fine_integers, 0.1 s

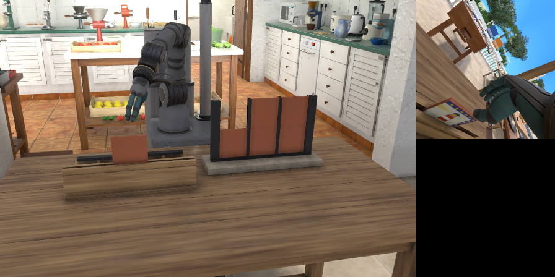R 585 -168 1009, 17 -32 -93, 94 -24 25, 26, tips 12 20 104, 20 59 106, 5 58 105. Base. Camera 1632 -156 1339, -92 18 -36, 19 98 1
58454,-16791,100944,22203,16679,-738,2650,1230,1952,10429,1975,5879,10579,549,5845,10505,0,0,0

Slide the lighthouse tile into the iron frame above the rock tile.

58843,-17659,98884,22067,19938,134,2698,1228,1858,10429,1972,5884,10577,546,5915,10502,0,3,1
